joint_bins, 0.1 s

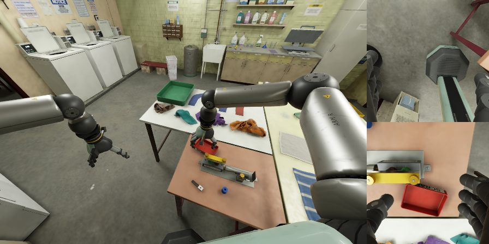R joints 101 33 -116 98 -69 7 88, 537 -191 1085, -1 0 -100, 41 91 0, 91, tips 0 -58 145, 23 51 146, 0 51 146, -23 51 146. L joints 110 50 -118 110 -74 8 -122, 498 284 1132, 0 0 -100, 0 -100 0, 126, tips 0 76 145, 23 -74 147, 0 -74 147, -23 -74 147. Torso joints 930. Base. Camera 138 -13 1662, 72 -12 -69, -16 -99 0

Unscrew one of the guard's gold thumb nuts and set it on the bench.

125 131 128 127 129 125 137 151 128 131 127 128 125 128 128 125 128 128 125 128 128 128 128 128 128 128 128 255 128 128 128 128 128 128 128 128 128 128 128 128 128 128 128 128
